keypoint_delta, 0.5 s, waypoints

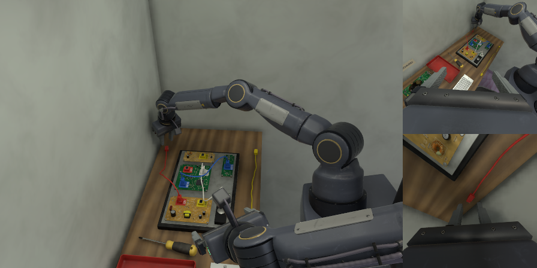R -198 940 1200, -14 97 21, -81 2 -59, 33. L 11 612 486, -23 61 76, 92 -13 38, 110. Base. Camera 1778, -3 61 79, 100 5 0

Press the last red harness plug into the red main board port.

R499552470496481539491479567 L500500500 B500500500
